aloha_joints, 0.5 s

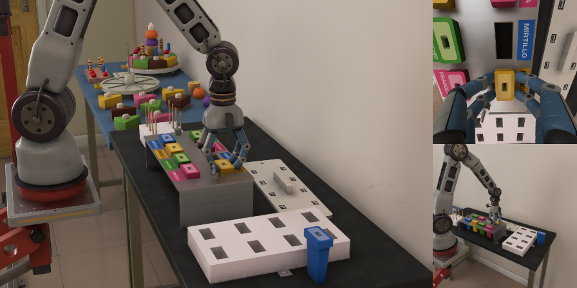R joints 19 17 127 0 36 -19, 677 -134 113, 0 0 -100, 100 1 0, 33, tips 18 -25 146, 18 25 147, -18 24 147, -18 -25 147. Torso joints 413. Camera 222 -1509 698, 28 89 -35, 95 -31 -1
[0.325, 0.291, 2.210, -0.003, 0.635, -0.330, 0.26, 0.018, -0.025, 0.146, 0.018, 0.025, 0.147, -0.018, 0.024, 0.147, -0.018, -0.025, 0.147, 0.413]

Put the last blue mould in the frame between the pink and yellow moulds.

[0.329, 0.262, 2.194, -0.003, 0.680, -0.335, 0.34, 0.018, -0.029, 0.147, 0.018, 0.030, 0.147, -0.018, 0.030, 0.147, -0.018, -0.030, 0.147, 0.413]
